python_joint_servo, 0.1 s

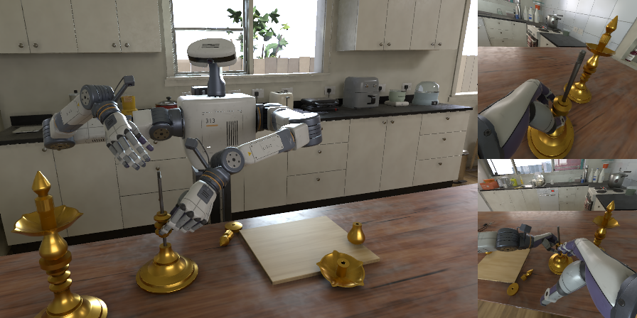R joints -32 86 62 127 100 -63 61, 441 -287 269, 10 63 -77, 99 -16 0, 96, tips 15 -12 123, 21 106 124, 4 106 125, -13 107 122, -28 104 102. L joints 93 -1 -99 69 71 -28 90, 610 -266 132, -15 -72 -68, -98 22 -2, 11, tips 15 -29 124, 15 -64 125, 6 -45 63, -10 -43 56, -22 -42 51. Torso joints 667. Base. Camera 1337 -302 505, -92 28 -29, 29 96 -2
right.servo_j([-0.565, 1.508, 1.077, 2.217, 1.744, -1.101, 1.069])
right.gripper.move(0.096)
right.move_thumb(0.015, -0.012, 0.123)
right.move_index(0.021, 0.106, 0.124)
right.move_middle(0.004, 0.106, 0.125)
right.move_ring(-0.013, 0.107, 0.122)
right.move_little(-0.028, 0.104, 0.102)
left.servo_j([1.617, -0.023, -1.725, 1.202, 1.235, -0.481, 1.566])
left.gripper.move(0.011)
left.move_thumb(0.015, -0.029, 0.124)
left.move_index(0.015, -0.064, 0.125)
left.move_middle(0.006, -0.045, 0.063)
left.move_ring(-0.010, -0.043, 0.056)
left.move_little(-0.022, -0.042, 0.051)
torso.move(0.667)
base.move(0.000, 0.000, 0.000)

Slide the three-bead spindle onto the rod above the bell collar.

right.servo_j([-0.566, 1.506, 1.076, 2.218, 1.743, -1.101, 1.067])
left.servo_j([1.582, -0.027, -1.747, 1.197, 1.178, -0.453, 1.602])
left.gripper.move(0.000)
left.move_thumb(0.018, -0.053, 0.115)
left.move_index(0.019, -0.040, 0.115)
left.move_little(-0.021, -0.041, 0.051)
